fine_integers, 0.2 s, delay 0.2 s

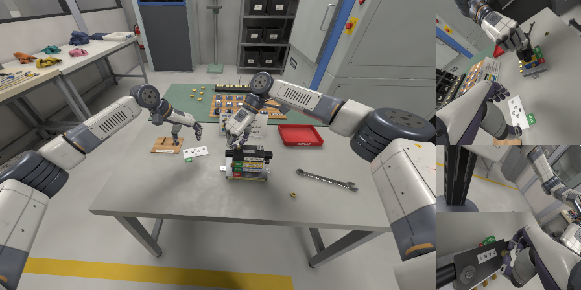R 562 -93 122, 1 0 -100, -56 83 0, 5, tips 19 32 107, 18 60 108, 7 44 66, -10 41 59, -22 41 53. L 622 94 110, 0 0 -100, -33 94 0, 70, tips 15 -4 125, 21 -90 126, 4 -90 125, -12 -90 122, -27 -91 109. Base. Head -2 43. Camera 132 -4 532, 73 -3 -68, -4 -100 0
56151,-9282,12221,-9170,29952,-3,461,1855,3228,10655,1840,6000,10776,678,4379,6624,-1022,4149,5866,-2189,4057,5344,62159,9425,11017,5271,-30961,-28,7037,1515,-448,12450,2097,-8969,12571,360,-9001,12535,-1240,-9009,12162,-2719,-9094,10859,0,0,0,-429,7494

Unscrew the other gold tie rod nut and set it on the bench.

56060,-9196,12132,-21163,23184,52,0,1717,3620,10462,1844,5483,10583,678,4503,6357,-1019,4263,5648,-2146,4168,5173,62197,9429,11031,5271,-30953,-15,7038,1529,-422,12449,2093,-8989,12569,357,-8981,12534,-1244,-8980,12160,-2734,-9225,10848,2,9,-1,-434,7495
